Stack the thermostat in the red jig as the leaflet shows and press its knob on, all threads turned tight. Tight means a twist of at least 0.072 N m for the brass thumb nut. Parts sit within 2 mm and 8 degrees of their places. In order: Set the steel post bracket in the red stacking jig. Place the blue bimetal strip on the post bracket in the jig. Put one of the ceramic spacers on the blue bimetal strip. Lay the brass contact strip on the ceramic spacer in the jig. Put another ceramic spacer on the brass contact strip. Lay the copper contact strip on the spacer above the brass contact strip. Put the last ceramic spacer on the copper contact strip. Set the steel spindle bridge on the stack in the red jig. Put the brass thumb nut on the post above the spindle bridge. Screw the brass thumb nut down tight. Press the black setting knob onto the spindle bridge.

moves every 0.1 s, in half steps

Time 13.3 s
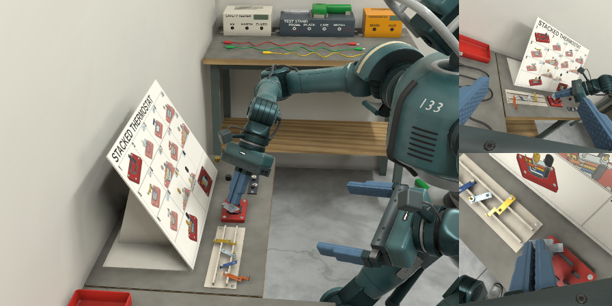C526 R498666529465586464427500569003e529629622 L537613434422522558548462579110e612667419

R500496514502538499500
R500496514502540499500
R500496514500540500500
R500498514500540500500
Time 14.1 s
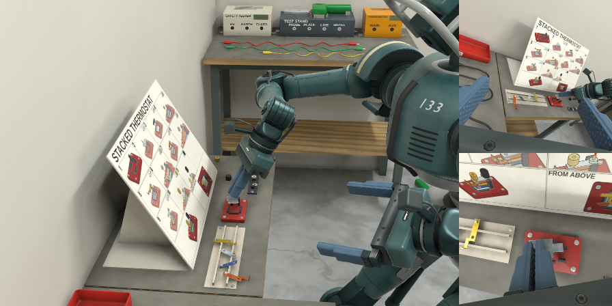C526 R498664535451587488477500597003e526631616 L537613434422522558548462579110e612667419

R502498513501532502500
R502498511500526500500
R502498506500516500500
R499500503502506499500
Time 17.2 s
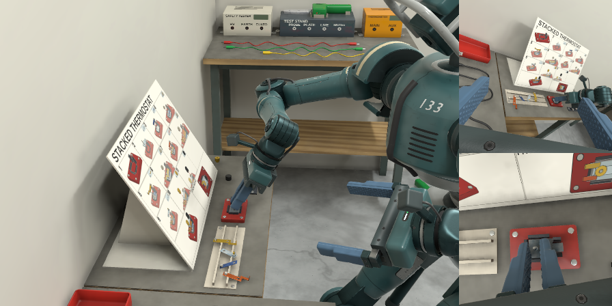C526 R499673537450587498496500600013e527635613 L537613434422522558548462579110e612667419

R500482500
R499466498500498500500
R498470489504488499503
R499484484507476500505
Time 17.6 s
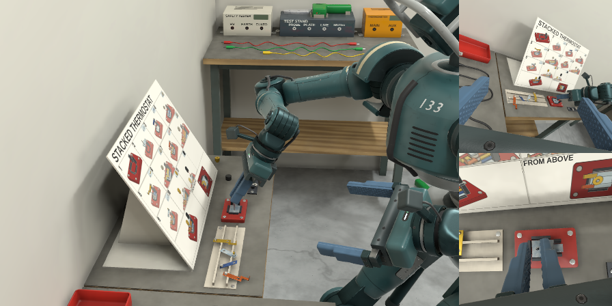C526 R499668536450587497492499600016e525633612 L537613434422522558548462579110e612667419

R497494478510468501500
R499498477512464499503
R498500475510464501500
R498500475510464501500
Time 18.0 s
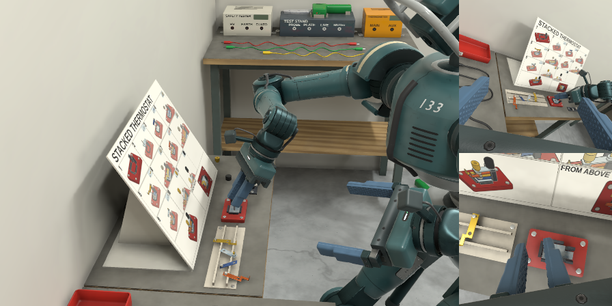C526 R499668531451587491468492594021e524631611 L537613434422522558548462579110e612667419

R499502477510464501500
R499500477510462501503
R499500477512462499500
R498500475512464499500
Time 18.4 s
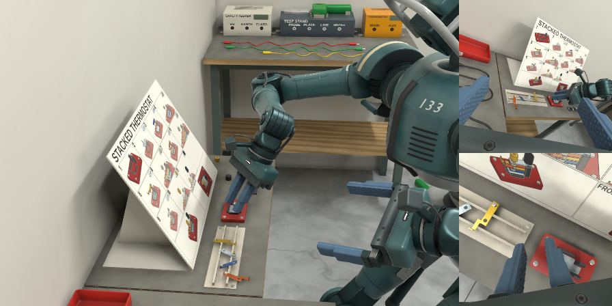C526 R498668526455588485443484581024e523629609 L537613434422522558548462579110e612667419

R498500475510464501500
R499500477510464501500e493484490
R501500476510462501500
R501500476510462501500
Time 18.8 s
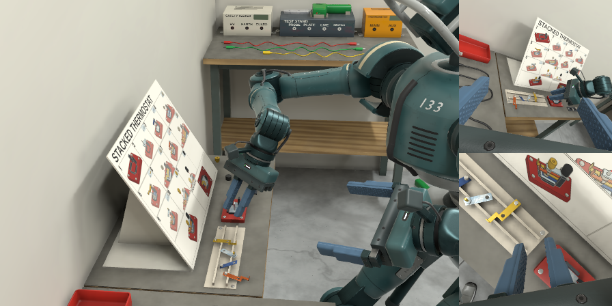C526 R498668521459589480423478561024e521626607 L537613434422522558548462579110e612667420

R499502477512464499500
R499502477511464498500
R501500476509464499500
R500500478510464501500
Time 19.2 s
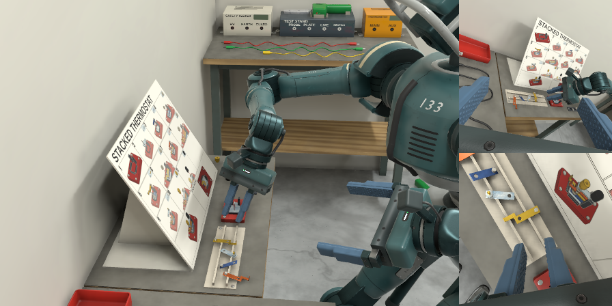C526 R498668516466591477410475536024e520625603 L537613434422522558548462579110e612667420

R500500478510462501500
R499500477512462499500
R499500477512464499500
R502500477510464501500
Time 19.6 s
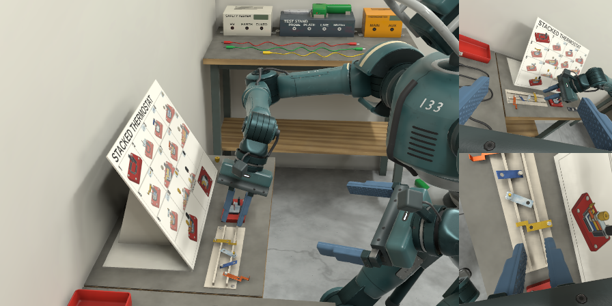C526 R498668511472593476404473508024e519623599 L537613434422522558548462579110e612667420

R500500478510464501500
R500500478510464501500
R500500478510464501500
R500502478510462501500
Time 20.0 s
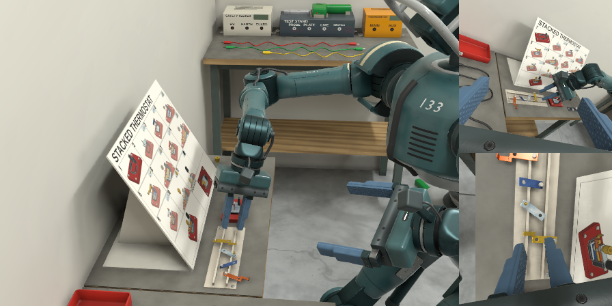C526 R498668506478595477406473480024e518622594 L537613434422522558548462579110e612667420

R500502478512462499500
R500500478512464499500
R500500478510464501500
R498500479510464501500
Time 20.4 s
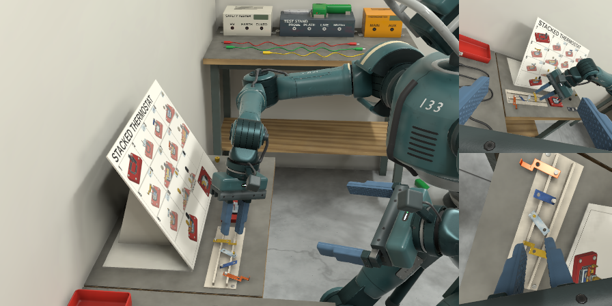C526 R498668502484597479415476452024e517620588 L537613434422522558548462579110e612667420

R498500479510464501500
R500500478512464499500
R500500478512462499500
R498502479510462501500
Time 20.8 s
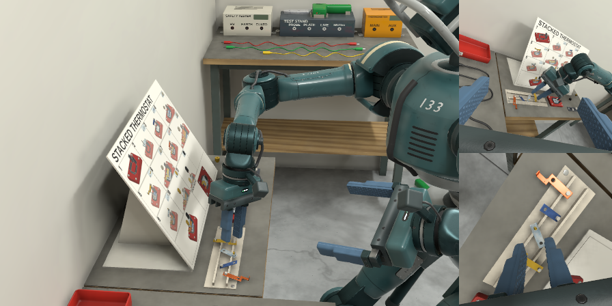C526 R498669497490598484432481429024e516618580 L537613434422522558548462579110e612667420

R499504481510464501500
R499504481510464501500
R498506479510464501500
R498506479512464499500
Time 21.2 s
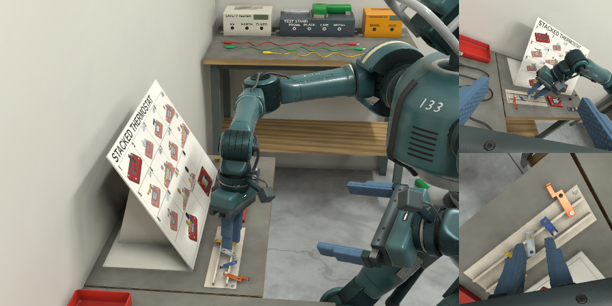C526 R498670493493599489454487412024e517617573 L537613434422522558548462579110e612667420

R498506479512464499500
R498506479511462502500
R499508481510464501500
R498506482510468501500
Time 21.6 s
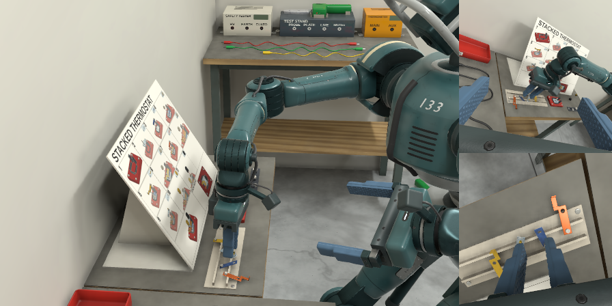C526 R497671489495600496479495402024e518616564 L537613434422522558548462579110e612667420

R498504487507474500500
R499502491506482501500
R499502496
hold
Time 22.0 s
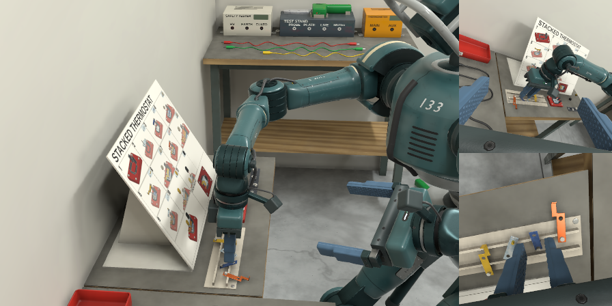C526 R497672486495600499493499400024e520616559 L537613434422522558548462579110e612667420

hold
R500512500499500498492
R500522500499498498491
R500522500
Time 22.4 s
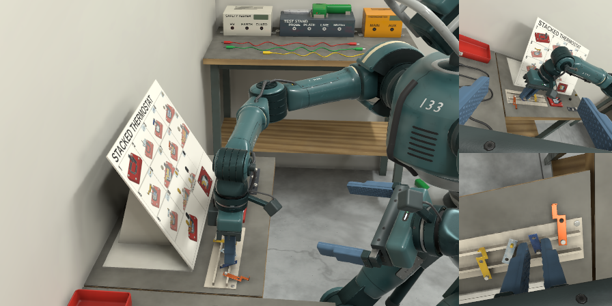C526 R497674486496600499494499400015e520617559 L537613434422522558548462579110e612667420

R500514500
R502508499
R500504500
hold
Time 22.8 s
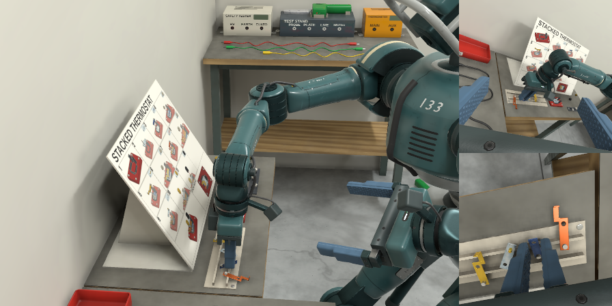C526 R497676486496600499494499400015e520618559 L537613434422522558548462579110e612667420

R500500500499500498495
hold
hold
hold
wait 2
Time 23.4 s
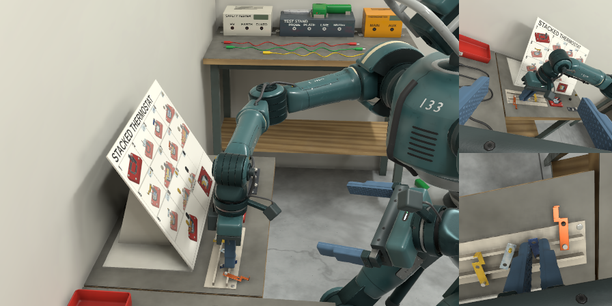C526 R497676486497600498494498400011e520618559 L537613434422522558548462579110e612667420

R500482500
R499468503501502502500
R499468513502512503500
R499478524505522504500
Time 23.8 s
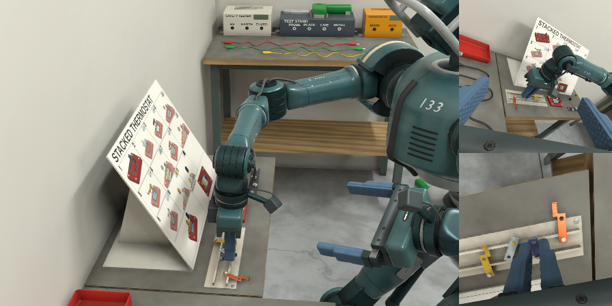C526 R497671487495600499490499400011e519616560 L537613434422522558548462579110e612667420

R500488536506530506500
R501496540509536506500
R500498543509538506500
R502498542508536504500
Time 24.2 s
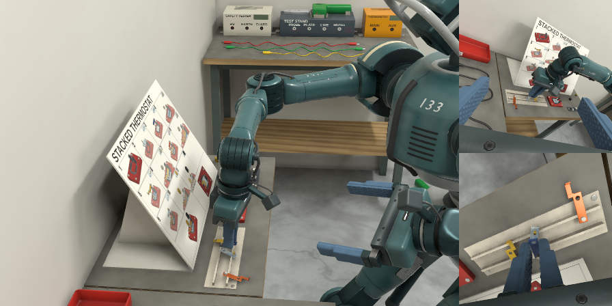C526 R497670495492599506466503406011e518614566 L537613434422522558548462579110e612667420

R501498545509538506500
R501500545509538506500
R500500543509538506500
R502498542509536506500
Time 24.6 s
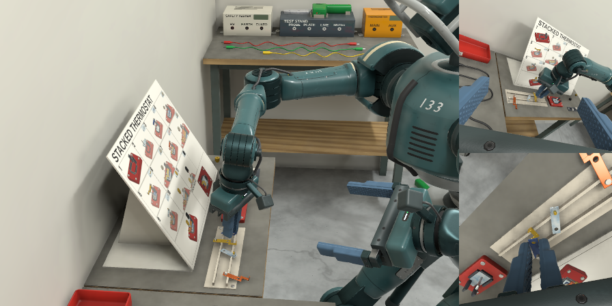C526 R497669505490598515441506420011e517613571 L537613434422522558548462579110e612667420

R502496542509536506500
R503498544509538506500
R503498544509538506500
R503498544509536506500
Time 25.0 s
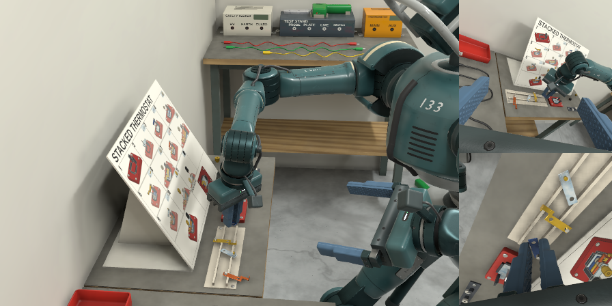C526 R498669514491597524421507440011e516612575 L537613434422522558548462579110e612667420

R503498544509536506500e497482521
R503498544509538506500e499476520 Le501498502
R502496542507538507500e500476522
R503498541508536504500e501478519
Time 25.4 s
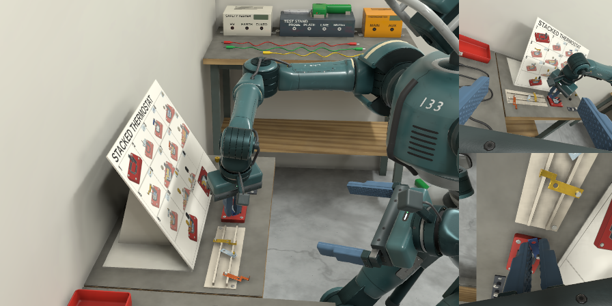C526 R498668524494595532407506464011e516609580 L537613434422522558548462579110e612667420

R503496544508536504500e501478519
R504496543509538506500e501476516
R504498543509538506500e502476518
R503498541509536506500e502482518
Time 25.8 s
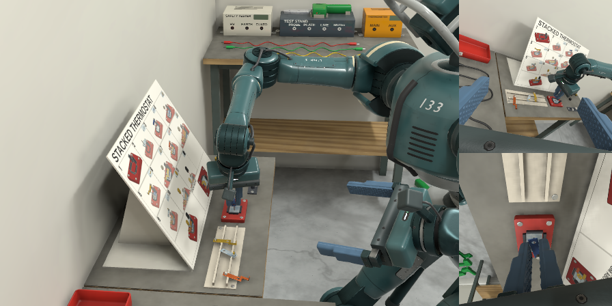C526 R499668533500592539400503491011e516603584 L537613434422522558548462579110e612667419

R502498535506530506500
R502500528505524504500
R503500515504514502500
R502500506503506501500
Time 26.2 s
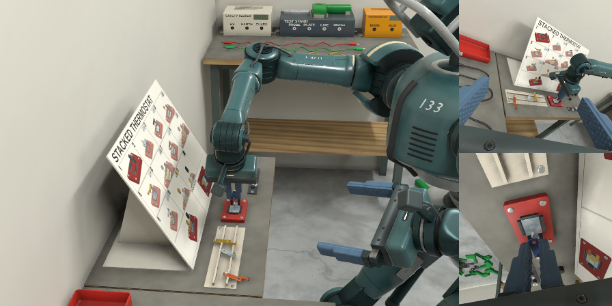C526 R500668539504591542400500509011e517603587 L537613434422522558548462579110e612667419

hold
hold
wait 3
R501504502
R501508502
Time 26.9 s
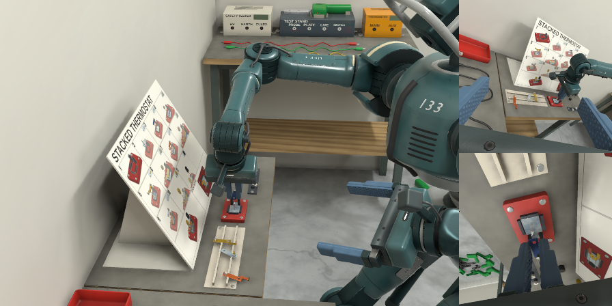C526 R500668539504591542401500510011e517603587 L537613434422522558548462579110e612667419

R501508502
R500506500
R500506500
R500508500
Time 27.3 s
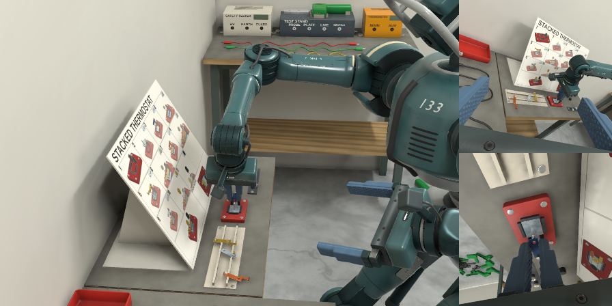C526 R500669539504591542401500510011e516603587 L537613434422522558548462579110e612667419

R500508500
R500508500
R500512500
R500516500
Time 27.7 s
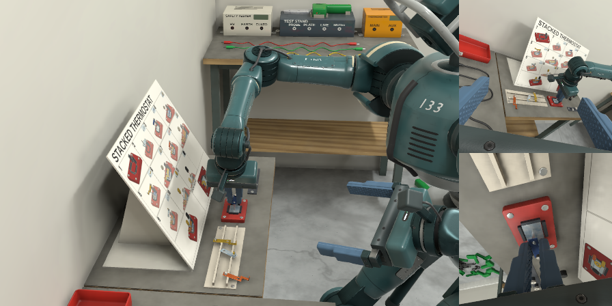C526 R500671539504591542401500510011e516605587 L537613434422522558548462579110e612667419

R500518500
R500518500
R500512500
hold
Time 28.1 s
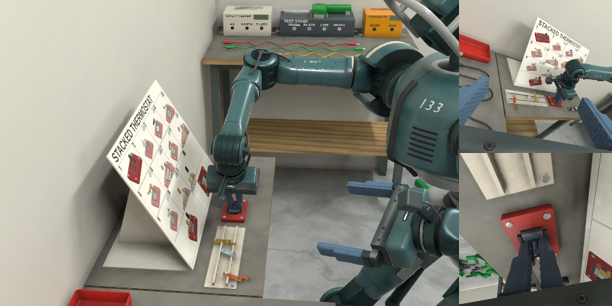C526 R500675539504591542401500510011e516606586 L537613434422522558548462579110e612667419

R500500500498500501500
hold
hold
hold
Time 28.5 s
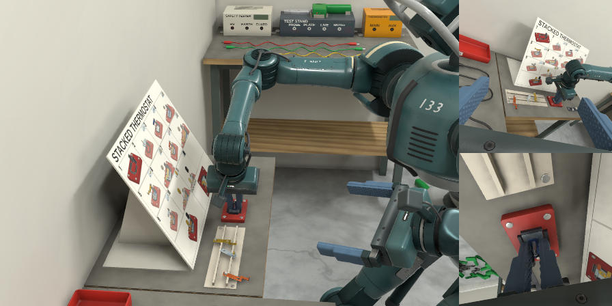C526 R500675539504591542401500510011e516606587 L537613434422522558548462579110e612667419

R500500500500500500504
hold
hold
hold
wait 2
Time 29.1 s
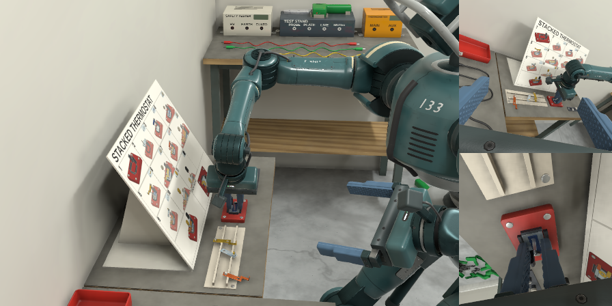C526 R500675539504591542401500510015e516606587 L537613434422522558548462579110e612667419

R500482500
R500466500500500500503
R504466507491500501500
R507478514481500501508
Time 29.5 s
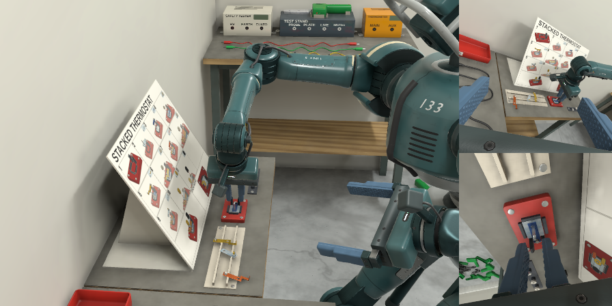C526 R500669540503593538401500510022e517604589 L537613433422522558548462579110e612667419

R510490522471500503500
R512498526464500504500
R513502530462500504500
R513502530462500504503
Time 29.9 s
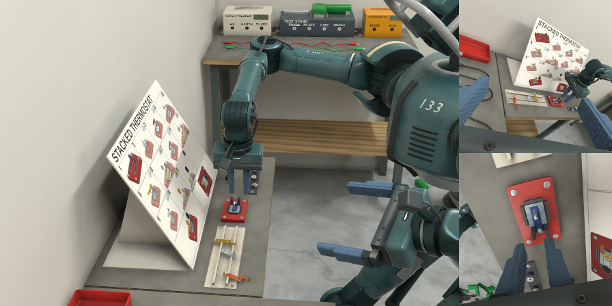C526 R503669546501599512401499510026e521604609 L537613434422522558548462579110e612667419

R514502529462500504500
R514500529463500503500
R513500527462500501500
R512500528461500502500
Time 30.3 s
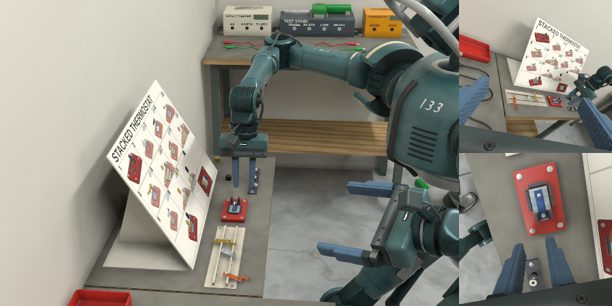C526 R506669552498599484401500510026e531608629 L537613434422522558548462579110e612667419

R513498530462500504500
R514498529462500504500
R514500529462500504500
R513502530462500504500
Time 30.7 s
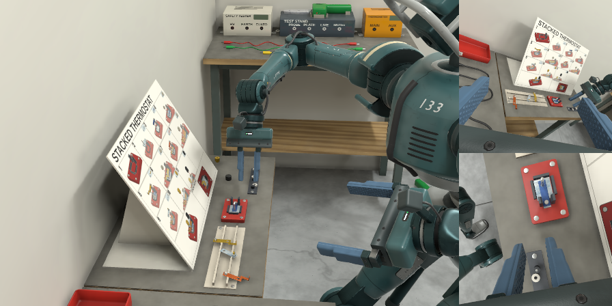C526 R509669558495590457401500510026e547612645 L537613434422522558548462579110e612667419

R513508530462500504500
R514516529463500503500
R514520529463500503500
R512520528466500503500
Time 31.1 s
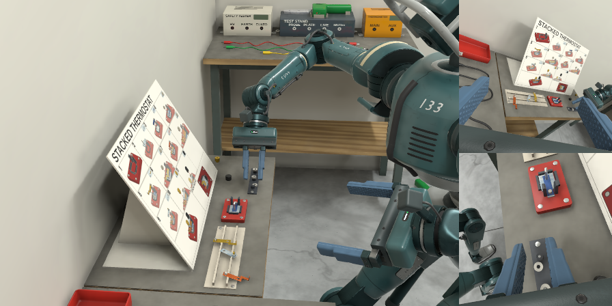C526 R512672564493575434401500511026e563613654 L537613434422522558548462579110e612667419

R508516523473500503500
R506510516482500502500
R503504508
hold
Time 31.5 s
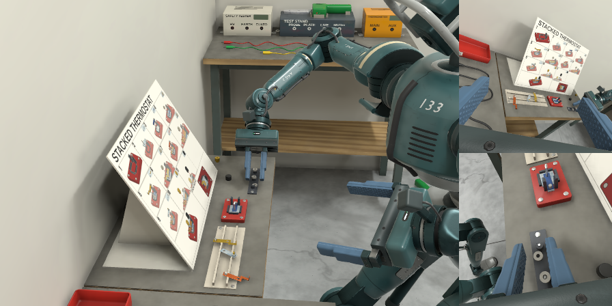C526 R512673567492567426401500511026e569613656 L537613434422522558548462579110e612667419

R500500500500500500500
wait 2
R502508499500500500492
R501516497
R501518497
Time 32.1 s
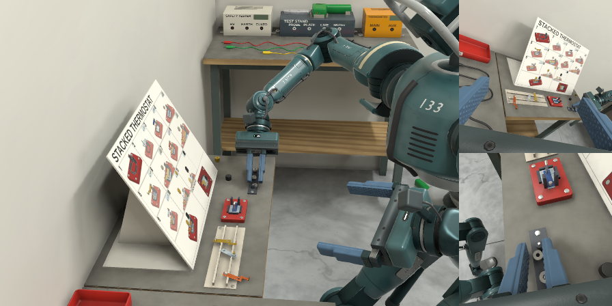C526 R513675567492567426401500511018e569613656 L537613434422522558548462579110e612667419

R501514497
hold
R500502500
hold
R500502500500498500492
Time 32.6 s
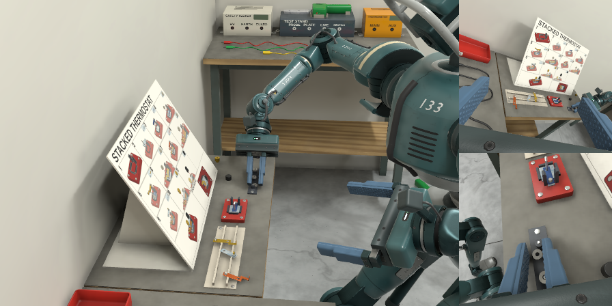C526 R513677567492567426401500511018e568613656 L537613434422522558548462579110e612667419

hold
hold
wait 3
R502496499
R501488497
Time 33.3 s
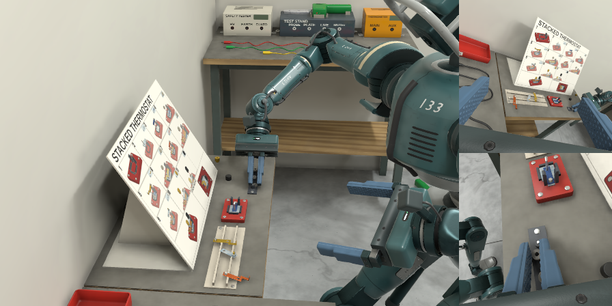C526 R513677567493567426401500510012e568613656 L537613434422522558548462579110e612667419

R496474493
R492466484
R480472456
R466478424
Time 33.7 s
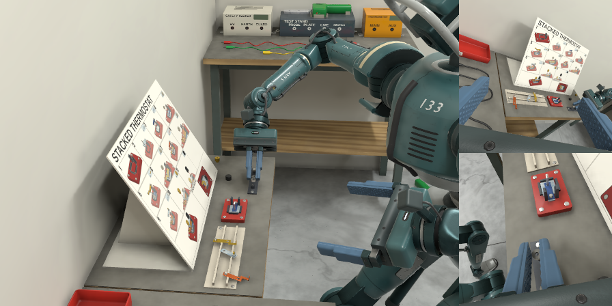C526 R511671562493567426400500510012e565613655 L537613434422522558548462579110e612667419

R458484408e412508458
R457484406e412502451
R461484420
R473488438
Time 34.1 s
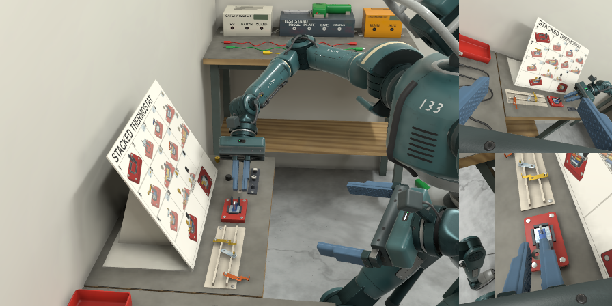C526 R502667543493567426400500510012e547615645 L537613434422522558548462579110e612667419

R484494465
R493498486
R498498497
hold
